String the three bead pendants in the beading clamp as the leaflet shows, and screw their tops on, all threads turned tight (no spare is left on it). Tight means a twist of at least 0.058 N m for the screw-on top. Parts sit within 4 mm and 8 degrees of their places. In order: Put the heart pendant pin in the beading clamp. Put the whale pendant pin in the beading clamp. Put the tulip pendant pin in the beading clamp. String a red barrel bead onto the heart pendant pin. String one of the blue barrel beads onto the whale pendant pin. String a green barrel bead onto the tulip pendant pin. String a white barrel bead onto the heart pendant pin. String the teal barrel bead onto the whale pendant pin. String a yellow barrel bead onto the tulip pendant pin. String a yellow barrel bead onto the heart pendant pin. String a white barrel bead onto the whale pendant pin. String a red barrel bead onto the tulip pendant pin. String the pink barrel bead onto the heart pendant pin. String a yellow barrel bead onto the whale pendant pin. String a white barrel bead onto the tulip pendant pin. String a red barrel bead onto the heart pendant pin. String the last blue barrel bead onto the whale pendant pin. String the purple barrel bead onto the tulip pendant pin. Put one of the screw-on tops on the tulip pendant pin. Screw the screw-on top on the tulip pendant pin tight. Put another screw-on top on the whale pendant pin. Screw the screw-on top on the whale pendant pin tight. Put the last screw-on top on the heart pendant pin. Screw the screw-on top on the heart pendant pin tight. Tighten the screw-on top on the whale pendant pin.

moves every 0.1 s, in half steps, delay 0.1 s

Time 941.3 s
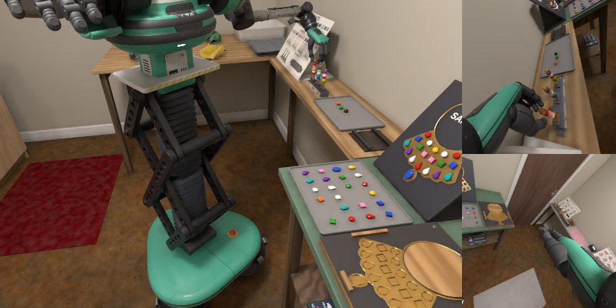C533 R444517354501600500570500428029t555604574i527643597m505653602r482645597l460623585e354499404 L594603597500600499429501571024t514473624i521433625m504435625r487435621l472434609e503552579

L497498500500430500500
L497500500499430498500t501494500i500502500m500503500r500503500l500502500
L497500500500430500500i500504500m500504500r500505500l500505500
L499500498500432500500t500494500i500504500m500504500
L500500497500446500500t500495500i500505500m500505500r500505500l500504500
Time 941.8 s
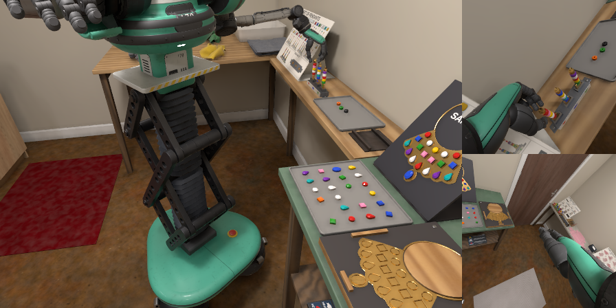C533 R444517354501600500570500428029t555604574i527643597m505653602r482645597l460623585e354499404 L593602597500600500401500512018t515469624i521435625m504437625r487436622l472435609e489555577

L499500498499464498500t500496500i500505500m500504500r500505500l500504500
L500500500500480500500t500496500i500505500m500504500r500505500l500504500
Lt500495500i500505500m500505500r500505500l500504500
Lt500500499i500499500r500505500l500504500
L500500500500500500500t500500499m500505500r500505500l500504500
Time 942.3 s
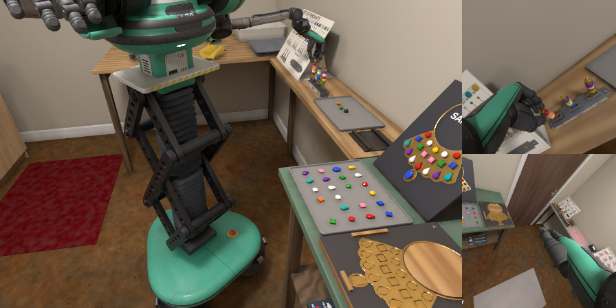C533 R444517354501600500570499428029t555604574i527643597m505653602r482645597l460623585e354499404 L593603597500600500401500488008t515465625i521440626m504443625r487443622l472441609e487557576

Li500499499m500505500r500505500l500504500
Li500502500m500502500r500502500
Lt501495499i500504499m500499499
Lt501491498i499506499m500499499
hold
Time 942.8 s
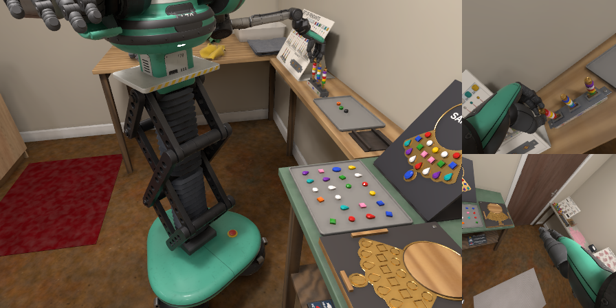C533 R444517354501600500570499428029t555604574i527643597m505653602r482645597l460623585e354499404 L593603597500600500401500488007t515465624i521439626m504447625r487448622l472445609e487557576

Li499506498m500501500l500501500
Lt501493498i500508498r500501500
Lm500502500
Lt501492498
L500500500500502500500l500501500
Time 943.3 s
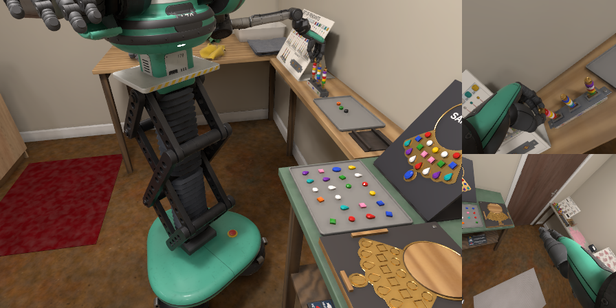C533 R444517354501600500570499428029t555604574i527643597m505653602r482645597l460623585e354499404 L593603597500600500401500488005t515463624i521440626m504447625r487449622l472446609e487557576

L500500500500514500500t501491497i499508497r500501500
L501500502500528500500t501490497i499509497m500501499
L501500502500546500500e523504502
L501500502500562500500t502490497
L503500500499570498500t502489497
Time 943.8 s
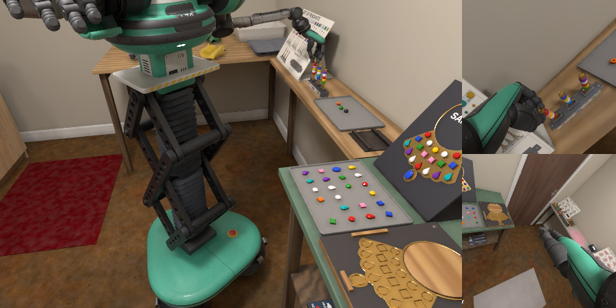C533 R444517354501600500570500428029t555604574i527643597m505653602r482645597l460623585e354500404 L593603597500600500401500515004t514463624i521440626m504448624r487450622l472447609e491556577

L501500502500572500500m500501500
L501500502500570500500i499510497
L503500500500570500500
L503500500500572500500
L503500500500568500500
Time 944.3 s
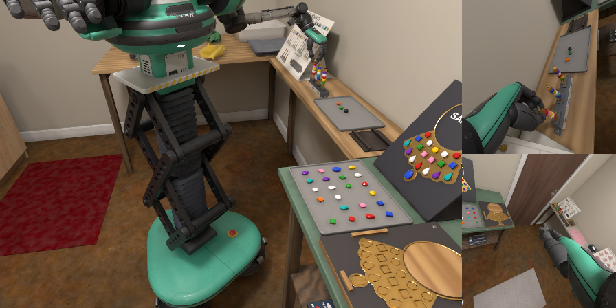C533 R444517354501600500570499428029t555604574i527643597m505653602r482645597l460623585e354500404 L594602597501600499432501573004t515462624i521439626m504449624r487450622l472447609e508550579

L503500500500554500500
L503500500500538500500t501492498i500508498
L500500500500520500500t500497499i500503499
L500500500501508502500t500501500i500499500m500499500r500499500l500499500
Lt500501500m500498500r500498500l500498500
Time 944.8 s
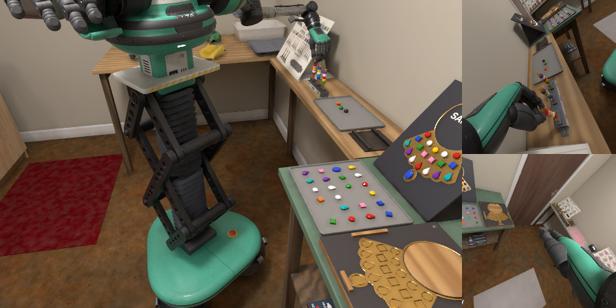C533 R444517354501600500570499428029t555604574i527643597m505653602r482645597l460623585e354500403 L594602597501600498463502593004t514463625i521439626m504449624r487450622l472447609e518546579

L500500500500496500500t500502500i500498500m500497500r500497500l500497500
L500500500500484500500t500502500i500498500m500497500r500497500l500497500
L500500500500470500500t500506499i500495499m500492500r500493500l500494500
L497500500500452500500t501508500i500493500m500488501r500487500l500490500
L497500500500438500500i500496500r500489500
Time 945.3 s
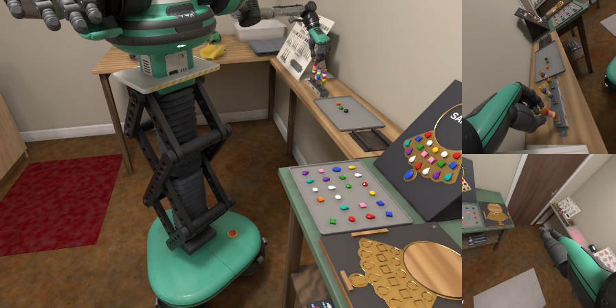C533 R444517354501600500570500428029t555604574i527643597m505653602r482645597l460623585e354500403 L594603597501600499449501586014t514467624i521435626m504442624r487444622l472442609e511549579

L497498500500432500500i500499500r500491500l500491500
L497498500500430500500i500502499m500497500
L497500500500428500500m500499500
L499500498500428500500t500495500i500504500m500503500r500503500l501503500
L499500498500430500500t500494500i500504500m500505500r500505500l501505500
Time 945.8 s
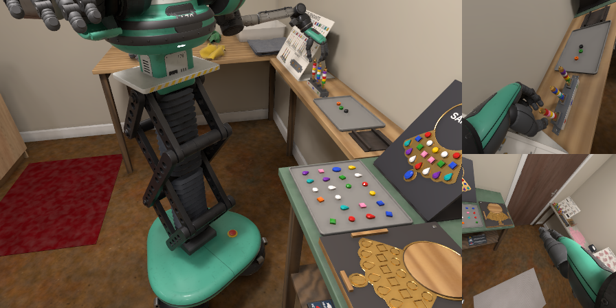C533 R444517354501600500570500428029t555604574i527643597m505653602r482645597l460623585e354500403 L593603597500600499407500537025t515473625i521433625m504433625r487433622l472431609e493556577

L499500498500434500500t500494500i500504500m500505500r500505500
L500500497500446500500t500495500i500505500m500505500r500505500l500504500
L500500497500464500500t500495500i500505500m500505500r500505500l500504500
L500500500500480500500t500495500i500505500m500505500r500505500l500504500e493500498
L500500500t500500499i500501500m500505500r500505500l500504500
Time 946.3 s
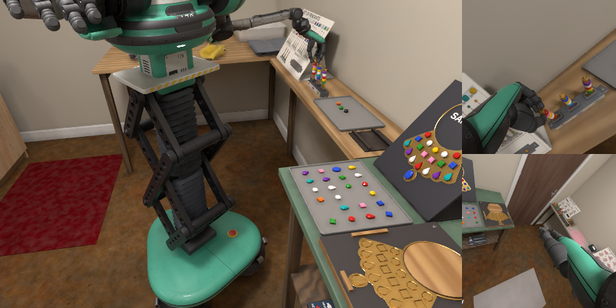C533 R444517354501600500570500428029t555604574i527643597m505653602r482645597l460623585e354499404 L593603597500600499401500490010t515465625i521439626m504441625r487441622l473439609e487558575

Lm500505500r500505500l500504500
L500500500500500500500t500500499m500505500r500505500l500504500
Lt500497499i500503499m500500499r500504500l500505500
Lt501493499i500505499m500500499
L500500500500502500500t501492498
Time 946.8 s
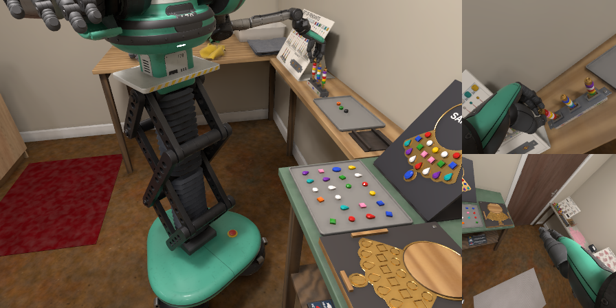C533 R444517354501600500570500428029t555604574i527643597m505653602r482645597l460623585e354499404 L593603597500600499401500488007t515466624i521440626m504447625r487448622l472445609e487558575

L500500500500514500500
L500500500500528500500t500496499
L501500502500546500500t500496499i499505498
L501500502500562500500t501494499i499506498
L501500502500570500500t501493498
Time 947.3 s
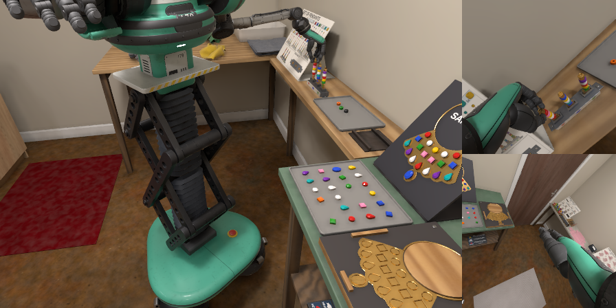C533 R444517354501600500570499428029t555604574i527643597m505653602r482645597l460623585e354499404 L593603597500600500401500515006t515464624i521440626m504446625r487448622l473446609e491555577

L501500502500572500500t501491497i500506498
L503500500500572500500t501490497i500507498m500501500
L503500500500570500500t501490497i499508497m500502499
L502500499500570500500
L502500499500568500500t501490497i499509497m500503499r500501500l500501500
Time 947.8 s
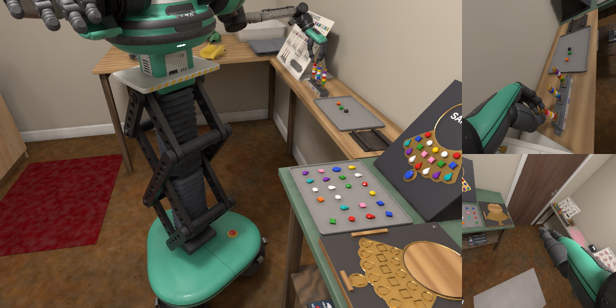C533 R444517354501600500570499428029t555604574i527643597m505653602r482645597l460623585e354499404 L594603597501600499432501573005t515463624i521440626m504447625r487448622l473446609e507550580

L500498500500556500500
L500498500500538500500t501492498i500507498m500501500
L500500500500520500500t500497499i500502499l500499500
Lt500501500i500499500m500499500r500499500
Lt500501500m500498500r500497500l500498500
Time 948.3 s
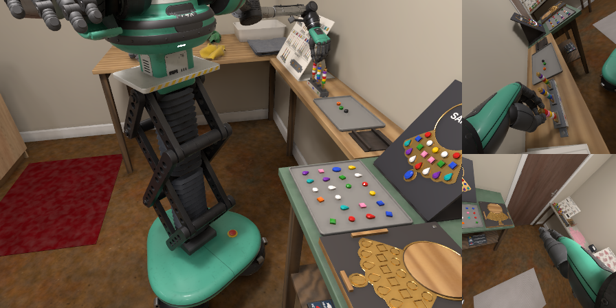C533 R444517354501600500570499428029t555604574i527643597m505653602r482645597l460623585e354499404 L594603596501600499464502593005t515464624i521439626m504447625r487449622l472447609e518545579

L500500500501496502500t500502500i499498500m500497500r500496500l500497500
L500500500500486500500t500502500i499498500m500496500r500496500l500496500
L500500500500472500500t500506500i500494500m500492500r500493500l500493500
L498500501500452500500t500507500i500494500m500489501r500487500l500490500
L498500501500438500500i500497500
